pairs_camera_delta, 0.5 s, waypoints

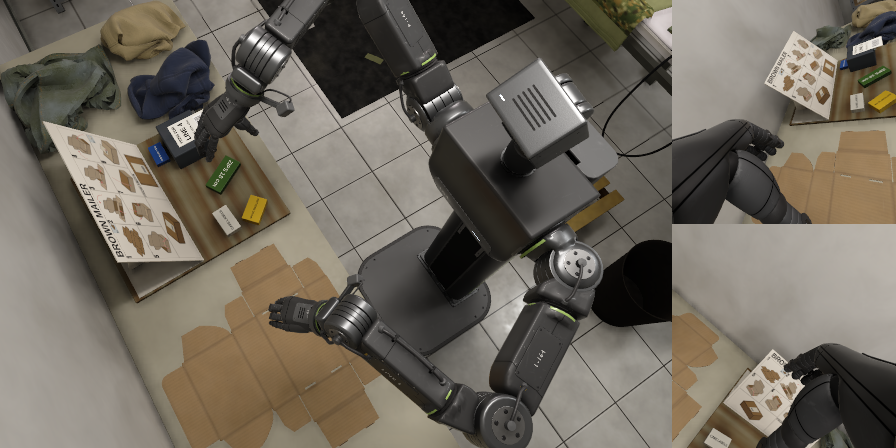R -196 -150 956, -3 35 94, -85 49 -21, 81, tips 13 -10 103, 18 89 104, 3 90 105, -11 90 102, -24 88 86. L -70 175 1022, -2 27 96, 97 23 -4, 81, tips 13 10 103, 18 -89 104, 3 -90 105, -11 -90 102, -24 -88 86. Base. Camera 2189, 3 -35 -94

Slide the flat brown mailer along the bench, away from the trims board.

R: position x=+0 y=+0 z=+0 | L: position x=-1 y=+25 z=+73 rotation rx=+7.8 ry=-8.9 rz=+12.0 | base forward=+0 left=+0 turn_left=+0.0
